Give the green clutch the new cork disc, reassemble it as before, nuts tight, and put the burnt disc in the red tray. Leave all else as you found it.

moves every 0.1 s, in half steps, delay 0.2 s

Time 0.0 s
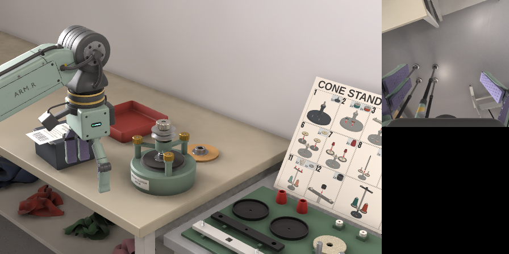C525 R453644508500600500549500413120e382612460

hold
R500494500
R500482500e500484500
R500472500e500472500
R500474500e500470498
R500488500
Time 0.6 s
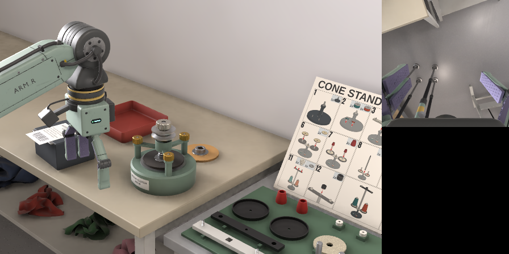C525 R453641508500600500549500413120e382610461

hold
hold
hold
hold
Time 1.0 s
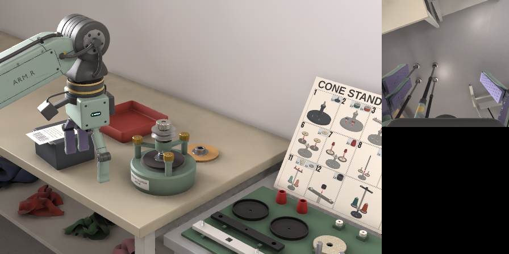C525 R453639508500600500549500413120e382607460

hold
B505501504
B517503514
B531507525
B543510535
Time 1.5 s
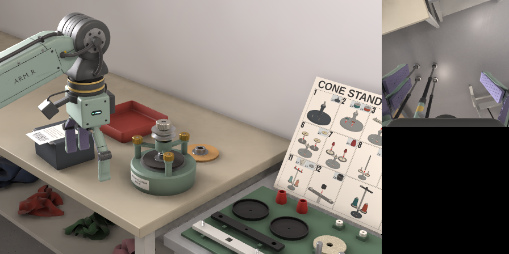C525 R453638510500600500550500413120e382607461

B552512542
B559513548
B561514550
B558514548
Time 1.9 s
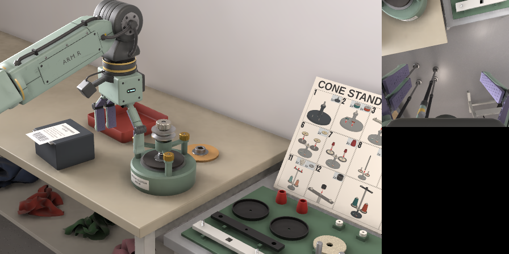C525 R467638540500600500559500419120e399607481

B552512543
B544510536
B533508528
B520505517
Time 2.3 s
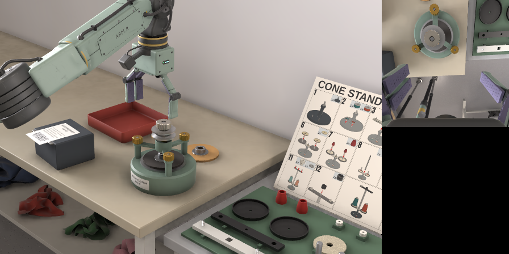C525 R478638577500600500569500427120e421606513

hold
hold
hold
hold
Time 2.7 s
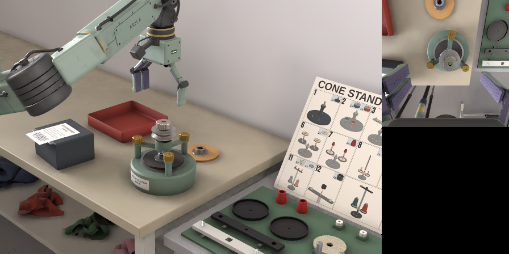C525 R481638593500600500573500431120e428606527

hold
hold
hold
R497500492500490500500
R494498481500478500500e488506487
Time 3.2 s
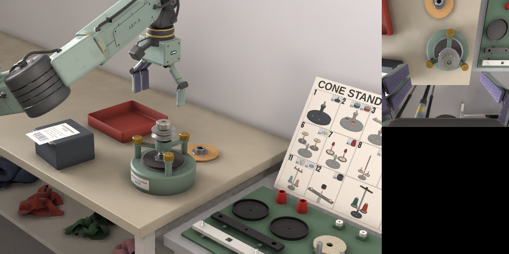C525 R481638593500600500573500431120e427607526

R488496467500460500500e469492480
R483494460500448500500e467498476
R485496464500456500500e477510479
R491498475500470500500e480500486
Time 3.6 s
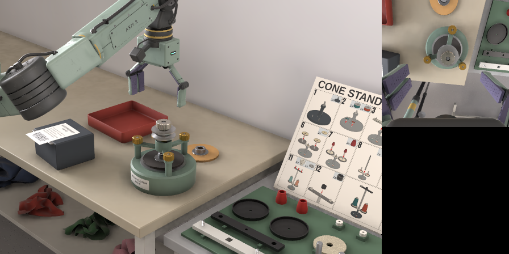C525 R480638590500600500580500440120e424607524

R497500488e487490496
R498500496498496500500
R500500500
hold
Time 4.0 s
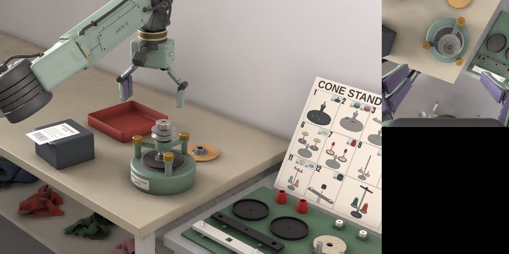C525 R478637583500600500594500466120e420607521

R500500500500502500460
R502504504500514500460
R507506509500534500460
R510508513500562500460
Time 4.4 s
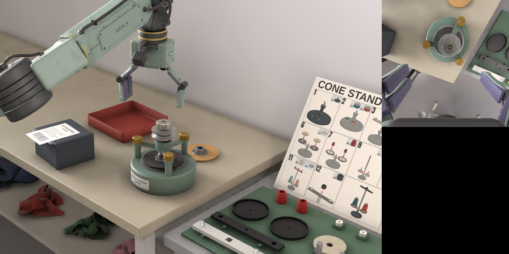C525 R478637583500600500594500466120e420606521

R508508513502588500460e503490508
R507508511502604500460e507498507
R509510511500612500460e509500507
R509510511500614500466e511502507
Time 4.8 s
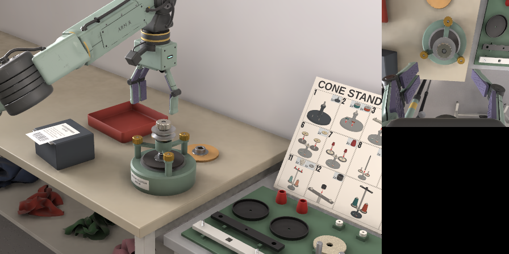C525 R479639586500600500571500430091e420604522

R508508513500616500500e513506506
R507510511500614500500e509502505
R507512511500616500500e507500505
R507512509500616500500e506502503
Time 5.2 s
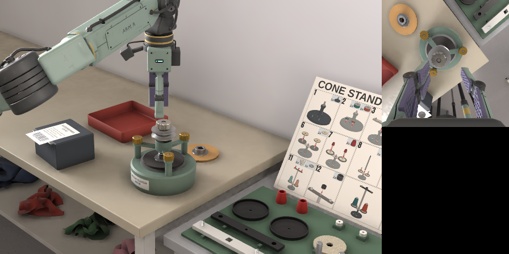C525 R481641588500600500506500400059e423604524

R507512509502614500500e506502503
R505514507500616500500e506506501
R503514506500612500500e502502502
R503516506500610500500e498494502
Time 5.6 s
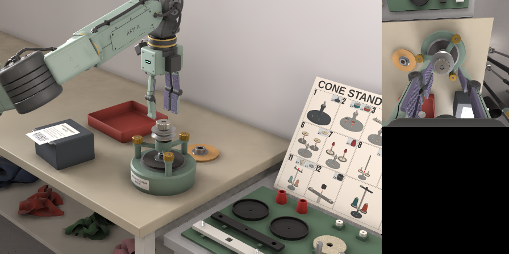C525 R483643590500600500421500438048e424604525

R502516504500598498500e498496500
R502516502500572500500e500502498
R502518500500544500500
R500518500500520500500
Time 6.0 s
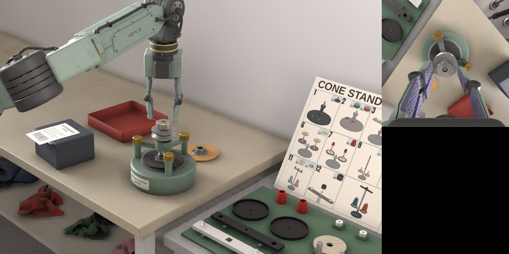C525 R483647591500600500401500513048e425604525

R498520500500506500478
hold
R500504500
hold
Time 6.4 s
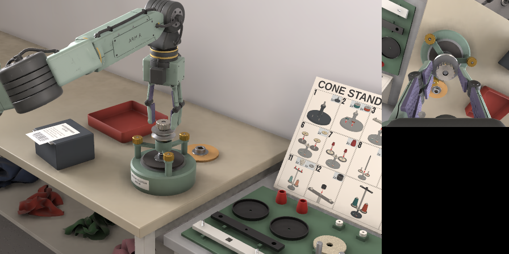C525 R483651592500600500406500533047e425605525

hold
hold
hold
hold
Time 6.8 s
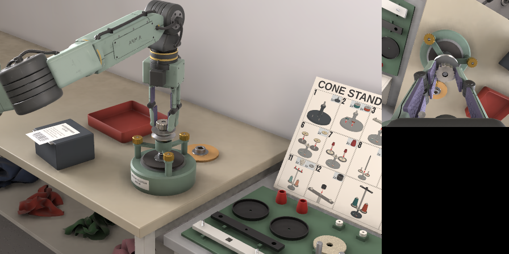C525 R483651592500600500406500533035e425605525

R502500500500492500500
R502500500500460500500
R500500500500424498500e511528495
R500500500500398498500
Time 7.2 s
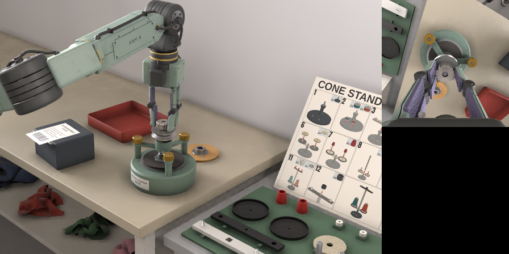C525 R483651592500600500405500532035e425605525

R500500500500384500500e516536498
R502500500500382500500e504510499
R500500500500382500500e502504500
R500500500500380500500e498494500
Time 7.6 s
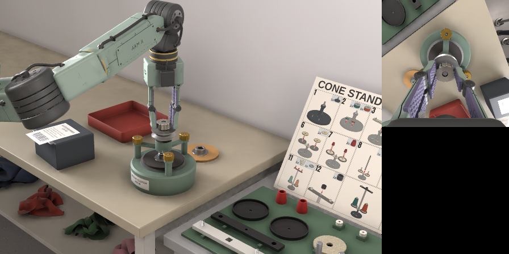C525 R483651592500600500406500465034e428612524

R500500500500382500500e502502502
R500500500500382500500e498496500
R500500500500384500500e502502502
R500500500500384500500e498494500
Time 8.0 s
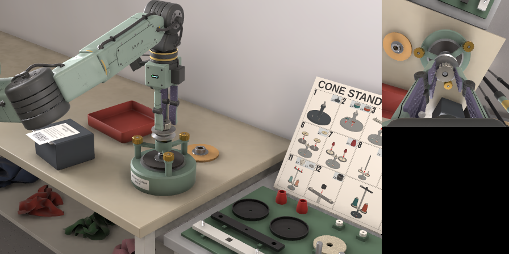C525 R483651592500600500457500409034e428613524

R500500500500380500500e502504500
R500500500500382500500e500500500
R500500500498382500500e502502502
R498500500500384500500e498496500
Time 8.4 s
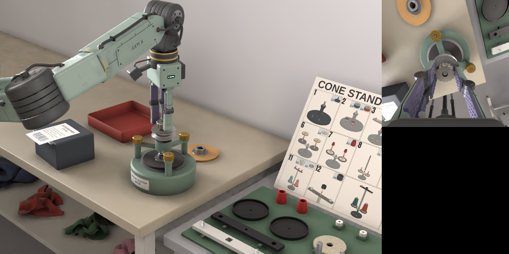C525 R484651592500600500551500414034e428612524

R498500500500382500500e500500500
R498500498498380500500e498496500
R500500498500380500500e502504500
R500500498500380500500e498496500
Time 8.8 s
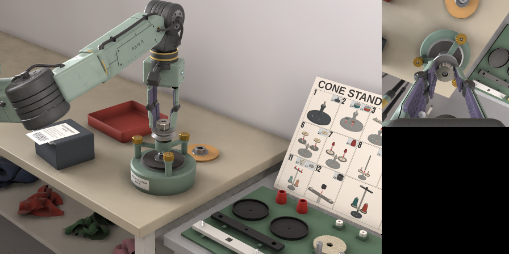C525 R484651592500600500598500483034e428612524

R500500498500380500500e500500500
R500500498500384498500e498496500
R500500498500382498500e500504498
R500500498500382498500e502504500
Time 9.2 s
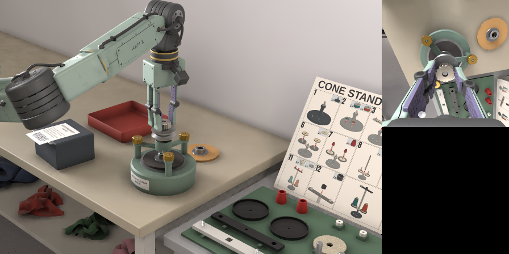C525 R484651592500600500576500565034e428612524

R500500498500382500500e500502500
R500500498500382500500e506514499
R500500498500384500500e510524499
R500500498500400500500e500504498
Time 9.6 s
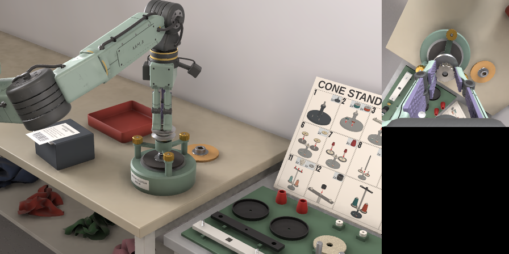C525 R483651592500600500499500600034e428612524

R502500498500424500500e496496499
R502500498500456500500
hold
hold
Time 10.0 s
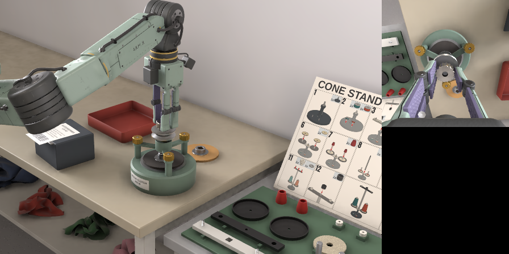C525 R483651592500600500433500574034e429614524

hold
R502500500500540500512e492484499
R502500500500582500500
R502500500500604500500e482464500
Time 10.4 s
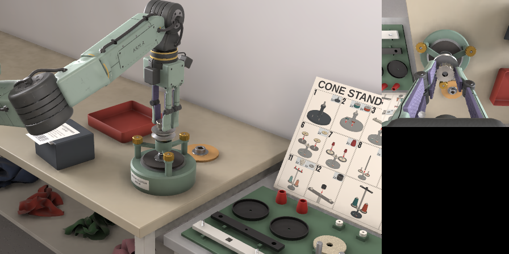C525 R483651592500600500428500569034e429615524

R500500500500616500500e478456503
R500498500500618500500e484470502
R500498500500620500500e494488501
R500500500500618500500e498496500
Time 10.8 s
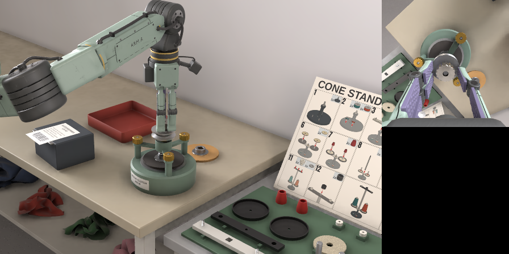C525 R484651592500600500490500599047e426607525

R500500500500618500500e498496500
R500500500500618500500e502506498
R500500500500618500500
R500502500500620500500e502506500
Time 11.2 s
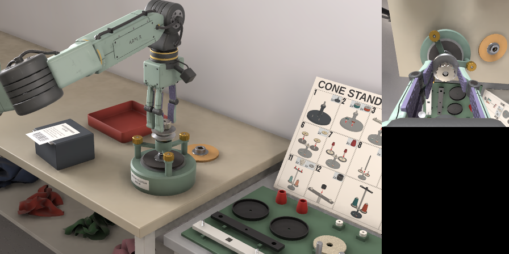C525 R483651592500600500571500570046e425605525

R500500500500618500500
R500500500500620500500e502504500
R500498500500622500500e502502500
R500500500500620500500e502504500
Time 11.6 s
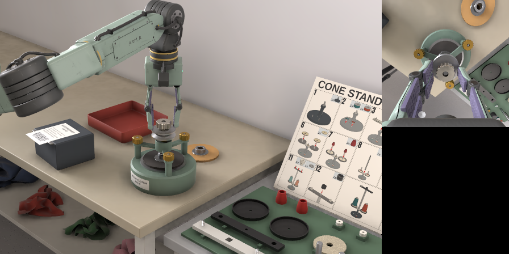C525 R483651592500600500600500492046e425606525

R500500500500620500500e498494502
R500500500500620500500e500498500
R500500500500618500500e504506499
R500502500500620500500
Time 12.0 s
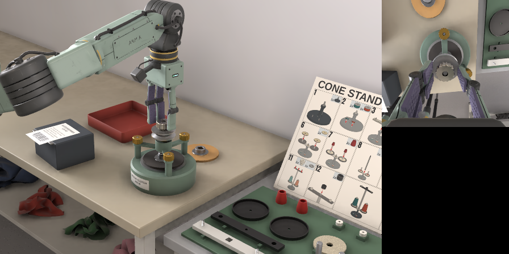C525 R483651592500600500555500417046e425605525

R500502500500618500500e500500500
R500498500500620500500e500500500
R500500500502616500500e504510498
R500500500500598500500
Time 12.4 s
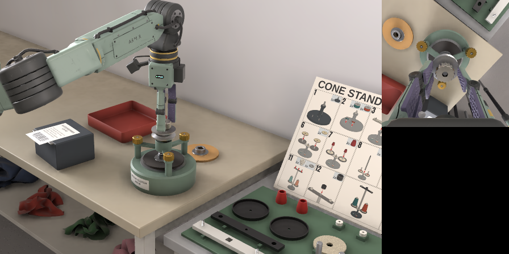C525 R484651592500600500482500402046e425605525

R500500500500570500480
R500500500500506500500
R500500500500440500500
R500500500500400500500
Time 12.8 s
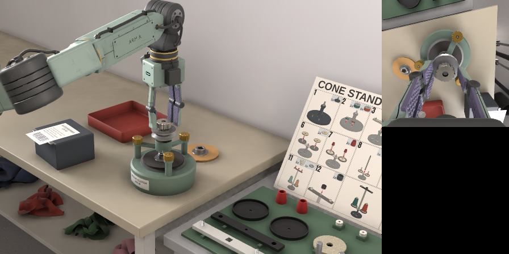C525 R484651592500600500416500446046e424605525

R500500500500386500500e518542496
R500500500500382500500e506514499
R500500500500380500500e502506500
R500500500500380500500e498496500
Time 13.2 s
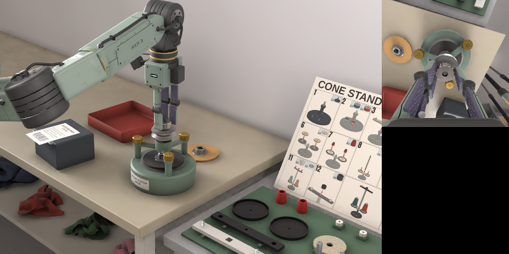C525 R483651592500600500452500412035e428612524

R500500500500380500500e500500500
R500500500500378500500e500496502
R500500500500378500500e502504500
R500500500500382500500e498496500
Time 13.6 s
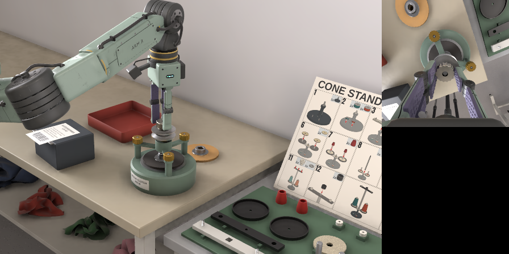C525 R484651592500600500537500407034e428612524

R500500500498382500500e502502502
R500500500500382500500e500496502
R500500500500382500500e500502498
R500500500500378500500e498496500
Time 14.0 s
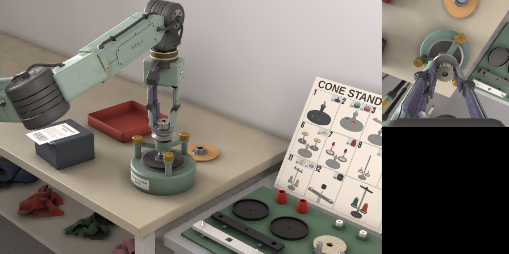C525 R484651592500600500596500470034e428612524

R500500500500378500500e500504498
R500500498500382500500e498496500
R500500498500382500500e502504500
R500500498500382498500e498500498
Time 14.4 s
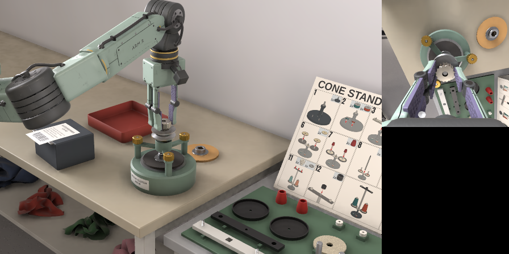C525 R484651592500600500583500555034e428612524

R500500498500380500490e500500500
R500500498500378500500e506514499
R500500498500382500500e502508498
R500500500500400500500e500500500
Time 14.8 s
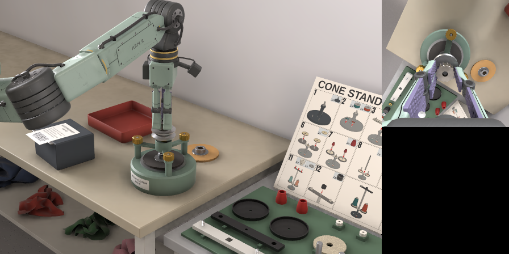C525 R483651592500600500501500600034e428612524

R500500500500424500500
R502500498500454500500
hold
hold
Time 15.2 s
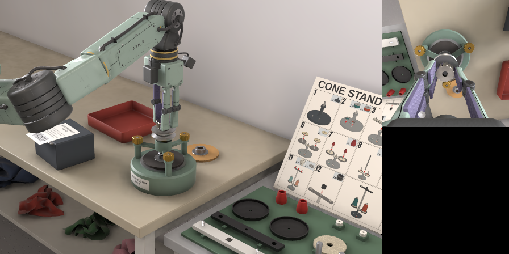C525 R483651592500600500433500574034e429614524

hold
R500500500500540500512e492484499
R500500500500580500500e484466500
R500500500500606500500
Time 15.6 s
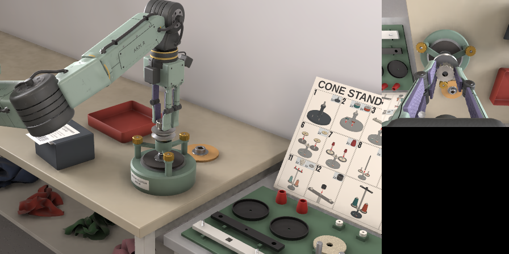C525 R483651592500600500428500569034e429615524

R500500500500614500500e480460503
R502500500500618498500
R500500500500618500500e490482501
R500500500500618500500e500500500
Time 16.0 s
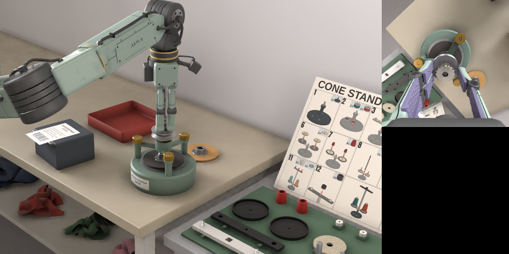C525 R483651592500600500491500600046e426608524

R500500500500618500500e500502498
R500500500500620500500e498498500
R500500500500618500500e498498500
R500500500500620500500e502506498
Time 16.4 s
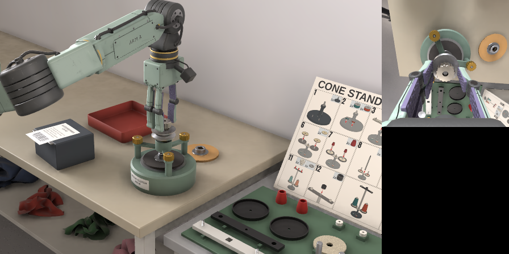C525 R483651592500600500571500570046e425606525

R500500500500618500500
R500500500500618500500e502506498
R500500500500620500500
R500500500500622500500e502504500
